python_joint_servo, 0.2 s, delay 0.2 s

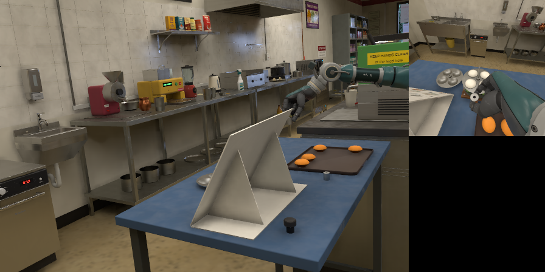R joints 108 77 -97 103 -84 52 -133, 566 -270 208, 8 54 -84, 99 -15 0, 8, tips 15 30 124, 16 61 125, 7 45 62, -10 43 55, -22 42 51. Torso joints 634. Base. Camera 63 1018 440, 56 -80 -20, -83 -55 -9
arm.servo_j([1.892, 1.340, -1.699, 1.805, -1.459, 0.900, -2.321])
arm.gripper.move(0.008)
arm.move_thumb(0.015, 0.030, 0.124)
arm.move_index(0.016, 0.061, 0.125)
arm.move_middle(0.007, 0.045, 0.062)
arm.move_ring(-0.010, 0.043, 0.055)
arm.move_little(-0.022, 0.042, 0.051)
torso.move(0.634)
base.move(0.000, 0.000, 0.000)

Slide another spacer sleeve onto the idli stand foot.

arm.servo_j([1.868, 1.066, -1.710, 1.416, -1.367, 0.878, -2.440])
arm.gripper.move(0.000)
arm.move_thumb(0.016, 0.041, 0.121)
arm.move_index(0.017, 0.049, 0.122)
arm.move_ring(-0.010, 0.044, 0.055)
arm.move_little(-0.021, 0.041, 0.051)
torso.move(0.632)
